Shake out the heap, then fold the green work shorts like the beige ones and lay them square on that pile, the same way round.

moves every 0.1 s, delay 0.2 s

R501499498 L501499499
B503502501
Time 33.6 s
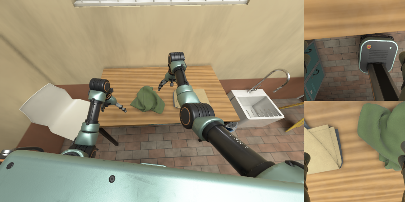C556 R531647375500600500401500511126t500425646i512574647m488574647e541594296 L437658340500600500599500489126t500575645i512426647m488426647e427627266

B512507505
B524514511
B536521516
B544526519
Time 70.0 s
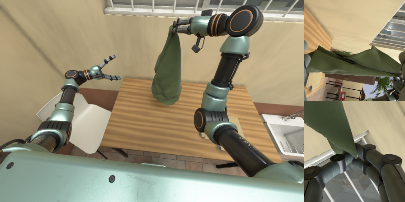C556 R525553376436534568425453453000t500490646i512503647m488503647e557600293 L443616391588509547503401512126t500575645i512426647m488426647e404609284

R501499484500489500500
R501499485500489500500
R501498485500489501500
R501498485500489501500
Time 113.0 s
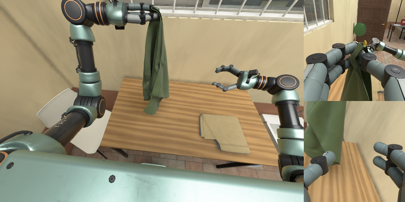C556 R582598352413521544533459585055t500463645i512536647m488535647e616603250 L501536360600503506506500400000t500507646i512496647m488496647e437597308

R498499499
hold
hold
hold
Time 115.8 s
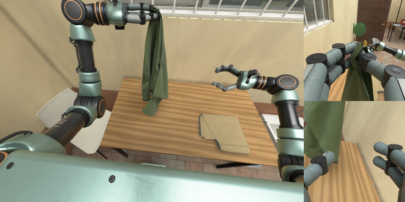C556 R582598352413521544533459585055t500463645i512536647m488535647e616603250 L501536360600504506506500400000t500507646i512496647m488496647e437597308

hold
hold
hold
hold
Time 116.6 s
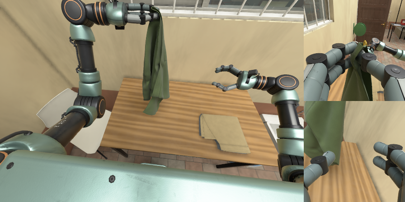C556 R582598352413521544533459585055t500463645i512536647m488535647e616603250 L501536360600504506506500400000t500507646i512496647m488496647e437597308

hold
hold
hold
hold
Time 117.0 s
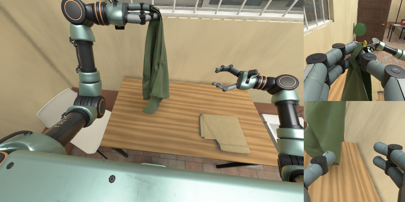C556 R582598352413521544533459585055t500463645i512536647m488535647e616603250 L501536360600504506506500400000t500507646i512496647m488496647e437597308

hold
hold
hold
hold
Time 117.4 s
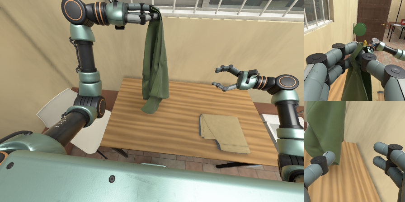C556 R582598352413521544533459585055t500463645i512536647m488535647e616603250 L501536360600504506506500400000t500507646i512496647m488496647e437597308

hold
hold
hold
hold
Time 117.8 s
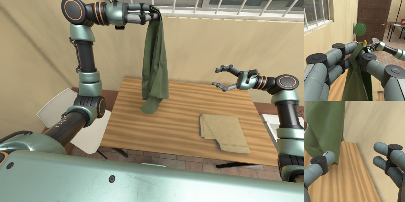C556 R582598352413521544533459585055t500463645i512536647m488535647e616603250 L501536360600504506506500400000t500507646i512496647m488496647e437597308

hold
hold
hold
hold
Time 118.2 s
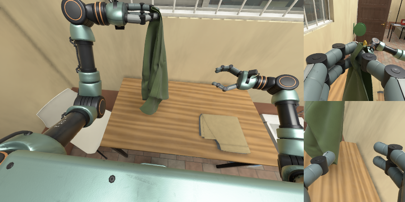C556 R582598352413521544533459585055t500463645i512536647m488535647e616603250 L501536360600504506506500400000t500507646i512496647m488496647e437597308

hold
hold
hold
hold
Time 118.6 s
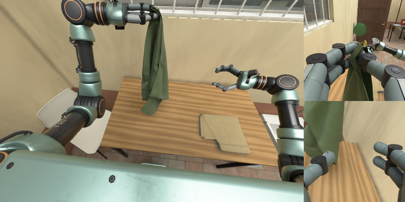C556 R582598352413521544533459585055t500463645i512536647m488535647e616603250 L501536360600504506506500400000t500507646i512496647m488496647e437597308

hold
hold
hold
hold
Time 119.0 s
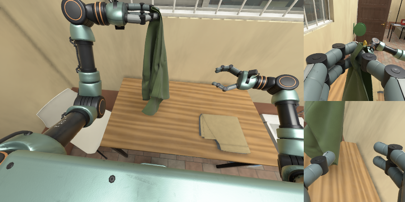C556 R582598352413521544533459585055t500463645i512536647m488535647e616603250 L501536360600504506506500400000t500507646i512496647m488496647e437597308

hold
hold
hold
hold
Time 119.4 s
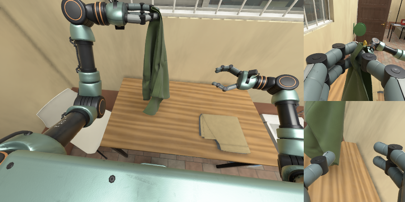C556 R582598352413521544533459585055t500463645i512536647m488535647e616603250 L501536360600504506506500400000t500507646i512496647m488496647e437597308

hold
hold
hold
hold
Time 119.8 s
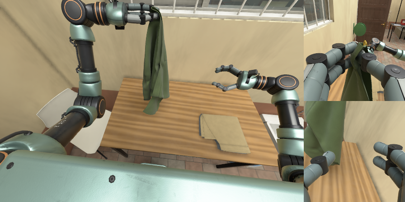C556 R582598352413521544533459585055t500463645i512536647m488535647e616603250 L501536360600504506506500400000t500507646i512496647m488496647e437597308

hold
hold
hold
hold
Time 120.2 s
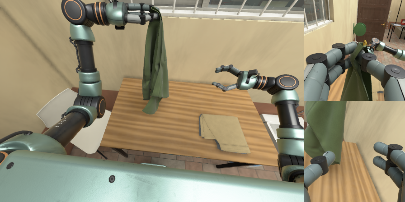C556 R582598352413521544533459585055t500463645i512536647m488535647e616603250 L501536360600504506506500400000t500507646i512496647m488496647e437597308

hold
hold
hold
hold
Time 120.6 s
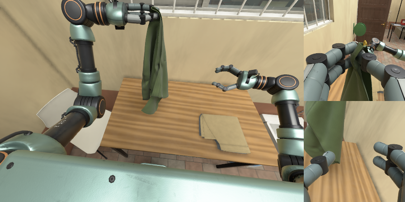C556 R582598352413521544533459585055t500463645i512536647m488535647e616603250 L501536360600504506506500400000t500507646i512496647m488496647e437597308

hold
hold
hold
hold
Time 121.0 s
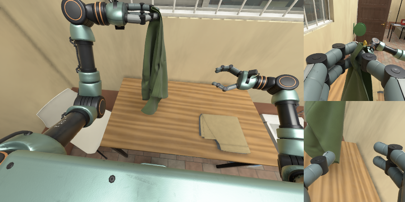C556 R582598352413521544533459585055t500463645i512536647m488535647e616603250 L501536360600504506506500400000t500507646i512496647m488496647e437597308

hold
hold
hold
hold
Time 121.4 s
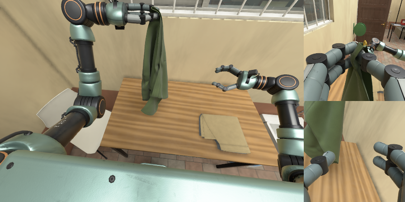C556 R582598352413521544533459585055t500463645i512536647m488535647e616603250 L501536360600504506506500400000t500507646i512496647m488496647e437597308

hold
hold
hold
hold
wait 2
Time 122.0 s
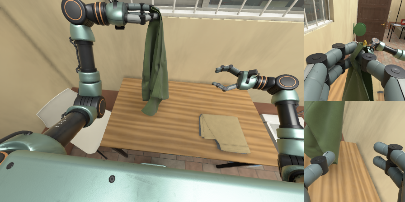C556 R582598352413521544533459585055t500463645i512536647m488535647e616603250 L501536360600504506506500400000t500507646i512496647m488496647e437597308

hold
hold
hold
hold
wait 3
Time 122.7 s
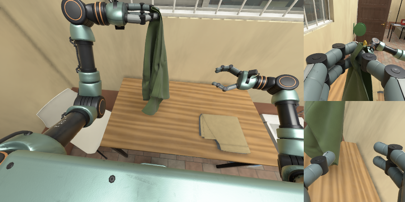C556 R582598352413521544533459585055t500463645i512536647m488535647e616603250 L501536360600504506506500400000t500507646i512496647m488496647e437597308

hold
hold
hold
hold
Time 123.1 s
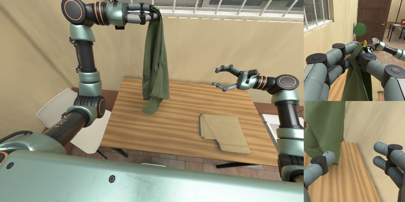C556 R582598352413521544533459585055t500463645i512536647m488535647e616603250 L501536360600504506506500400000t500507646i512496647m488496647e437597308

hold
hold
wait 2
R495503495499499502500
R491508490498499504500
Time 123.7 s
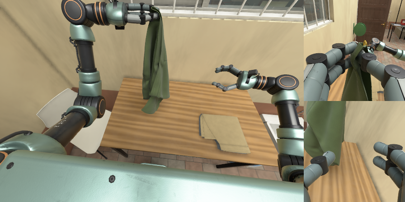C556 R582598352413521544533459585055t500463645i512536647m488535647e616603250 L501536360600504506506500400000t500507646i512496647m488496647e437597308

R486514486497498507500
R483518483496498510500
R480521482495497511500
R480521482496497510500
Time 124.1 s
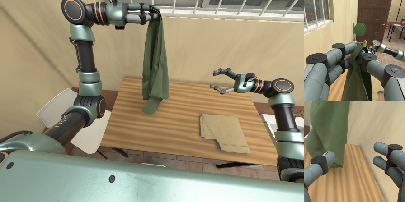C556 R579601349411517542534463587055t500463645i512536647m488535647e615605247 L501536360600504506506500400000t500507646i512496647m488496647e437597308

R480520482496497510500
R481521481495497511500
R481521481495497511500
R480521481495498510500
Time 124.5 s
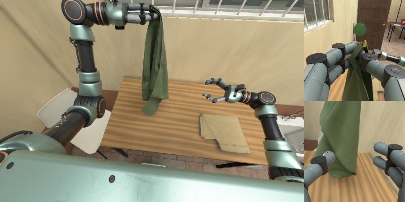C556 R572610343408507539536473590055t500463645i512536647m488535647e610612241 L501536360600504506506500400000t500507646i512496647m488496647e437597309

R480520481495498510500
R481520481495497510500
R481521482496497511500
R481520483496497510500
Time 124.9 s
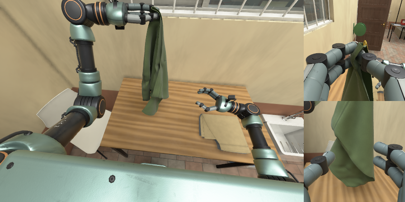C556 R563619335407493535536487593055t500463645i512536647m488535647e603618236 L501536360600504506506500400000t500507646i512496647m488496647e437597309

R484516486496498508500
R488511489497498506500
R494505494
hold
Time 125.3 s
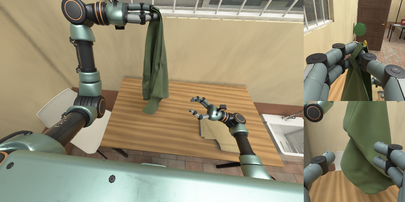C556 R555628328407481532533498594055t500463645i512536647m488535647e594623232 L501536360600503506506500400000t500507646i512496647m488496647e437597309

R500499498
hold
hold
hold
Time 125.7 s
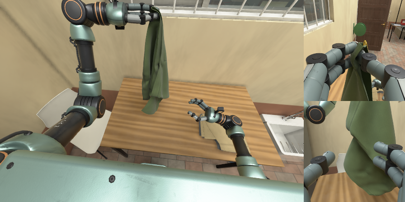C556 R554629327407479532532500595055t500463645i512536647m488535647e592624232 L501536360600503506506500400000t500507646i512496647m488496647e437597309

hold
hold
hold
hold
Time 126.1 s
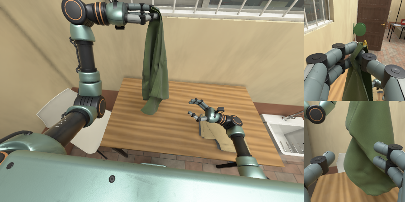C556 R554629327407479532532500595055t500463645i512536647m488535647e593624232 L501536360600503506506500400000t500507646i512496647m488496647e437597309

hold
hold
hold
hold
